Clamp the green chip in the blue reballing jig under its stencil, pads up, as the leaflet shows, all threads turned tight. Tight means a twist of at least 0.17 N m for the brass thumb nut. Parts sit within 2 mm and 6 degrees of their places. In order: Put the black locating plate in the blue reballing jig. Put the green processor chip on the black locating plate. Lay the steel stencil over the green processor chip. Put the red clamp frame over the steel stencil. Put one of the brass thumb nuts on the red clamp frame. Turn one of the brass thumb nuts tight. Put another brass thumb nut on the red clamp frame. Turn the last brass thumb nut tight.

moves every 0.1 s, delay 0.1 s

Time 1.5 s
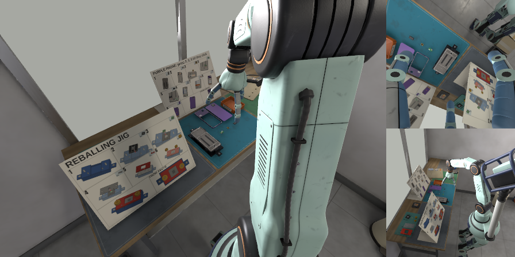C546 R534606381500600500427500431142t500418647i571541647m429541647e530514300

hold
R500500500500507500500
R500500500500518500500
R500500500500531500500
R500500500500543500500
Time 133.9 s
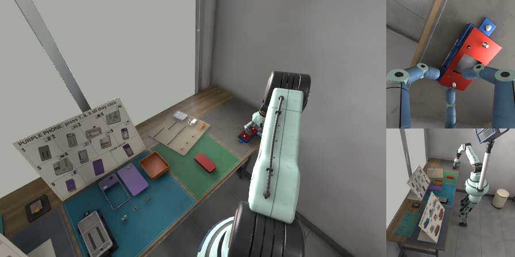C546 R588684421492599510433487573044t500470633i526515632m474515633e565570352

R500483500
R500480500
R500479500
R500482500
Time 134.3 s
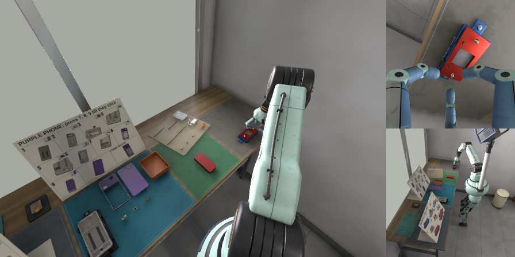C546 R588676421492599510433487573044t500470633i526515632m474515633e564565350

R500490500
R500497500499500500500
hold
hold
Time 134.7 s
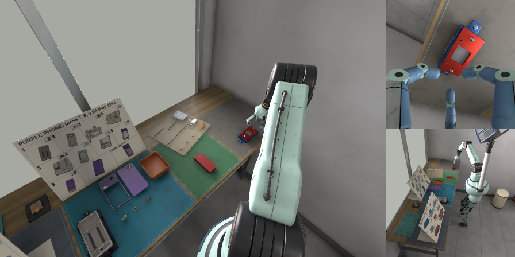C546 R588672421492599509433488573044t500470633i526515632m474515633e564562349

Ri500500501
Rt500494506i505503506m494503506
Rt500481513i519511514m481511514
Rt500461515i530517515m469518515
Rt500459509i535520509m465521509
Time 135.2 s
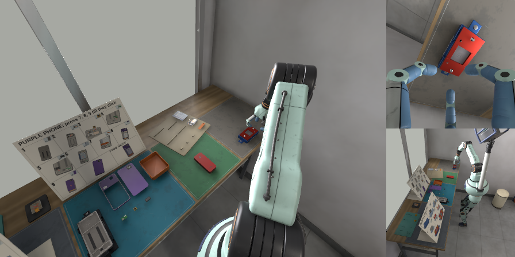C546 R588672421492599509433488573081t500452645i542524645m458524646e564563349

Rt500467501
Rt500482498i517510498m483510498
hold
hold
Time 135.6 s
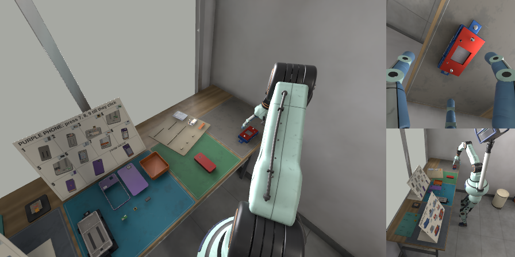C546 R588672421492599509433488573142t500419647i569540647m431540647e564563349

hold
R494499498t500506500i495497500m504497500
R485497494500499500500t500513500i490494500m510494500
R473493489500497500500i490494500
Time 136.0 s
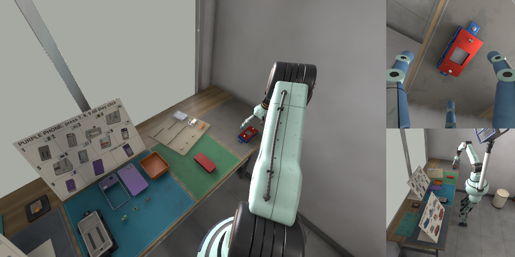C546 R586672420492599509433488573141t500421647i568539647m432539647e563562349

R463490485500497500500t500510499i491495499m509495499
R454489482500496500500t500506500i491495500m509495500
R449488480499495500500t500505500i490494500m509495500
R448488480499495500500t500505500i489494500m510494500
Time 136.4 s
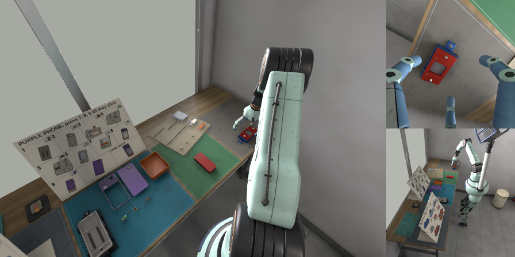C546 R569668413492599509429488569114t500434647i555532647m444532647e554551346

R447488480499494501500t500506500i490494500m510495500
R447489479499494501500t500507500i490494500m510494500
R448491479499494501500t500508500i490494500m510494500
R446493479499493500500t500509500i490494500m510494500
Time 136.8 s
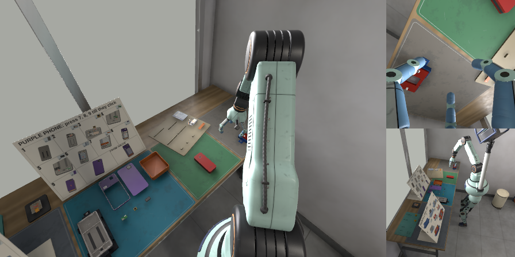C546 R546663404491599508423488563091t500441647i544525647m455526647e542541340

R445494479500492500500t500509500i490494500m510494500
R447495479500492501500t500509500i489494500m510494500
R447495479500491501500t500510500i489494500m511494500
R446495479499491501500t500512500i489494500m511494500
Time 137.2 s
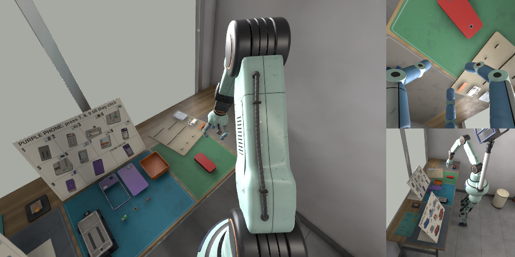C546 R523661395490599507416488553066t500452647i532518647m467519647e530534334

R448495480499491500500t500512500i495497500m506496500
R452495481500492500500t500512500i495497500m505497500
R457496483500493501500t500512500m504498500
R468497488500494501500t500503499i494497498m506497498
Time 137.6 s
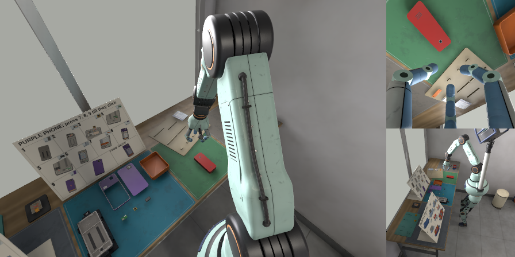C546 R501659386490599506410488542044t500467647i524514647m475514647e519530329

R482499493t500509497i487492494m515492494
R492499497500499501500t500503499i497498499m504498499
Rt500510498i492496497m508495497
R500500500t500500502i507504503m492504503
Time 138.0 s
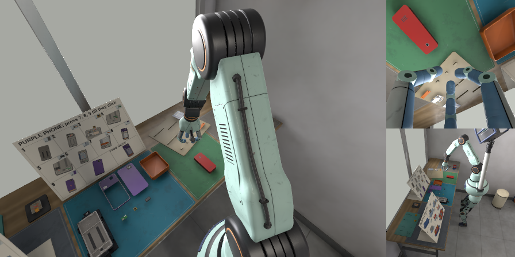C546 R493658383489599505409488539025t500475645i516509644m485509644e514530326

hold
Ri508504503
B502504500
B505509499
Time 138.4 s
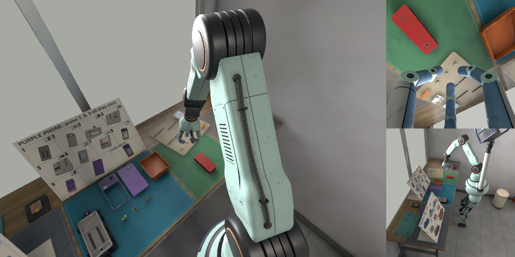C546 R493658383488599505409487539035t500475647i522512646m478513646e514530326

B509516499
B513522499
B516527498
B518530498
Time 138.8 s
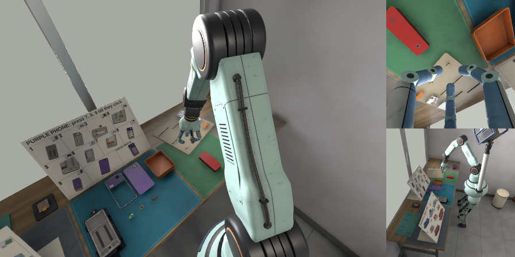C546 R493658383488599505409487539035t500474647i522513647m478513646e516530327

B519533498
B520534497
B521534497
B520534498
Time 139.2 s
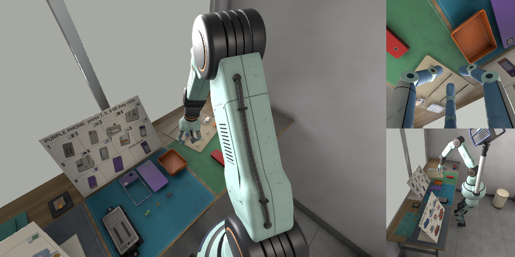C546 R493658383488599505409487539035t500474647i522513647m478513646e516530327

B518531498
B516527498
B513522498
B510517499
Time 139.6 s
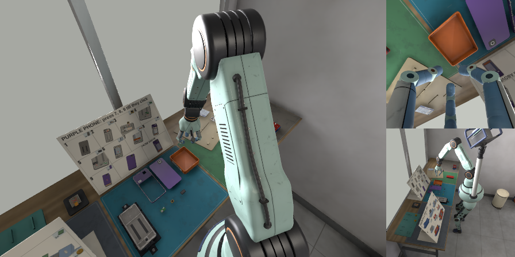C546 R494658383489599505409488539035t500474647i522513647m478513646e515530326

B506510499
B502505500
hold
hold
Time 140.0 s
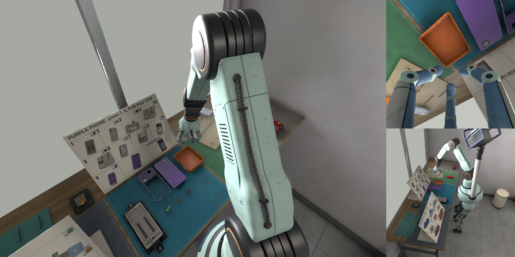C546 R493658383489599505409487539035t500474647i522513647m478513646e514530326

hold
hold
hold
R500500500
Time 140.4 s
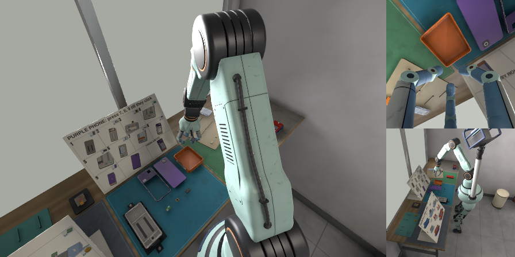C546 R493658383489599505409487539035t500474647i522513647m478513646e514530326

hold
hold
R493500495500499500500
R484501488500497499500
R472501479500495499500
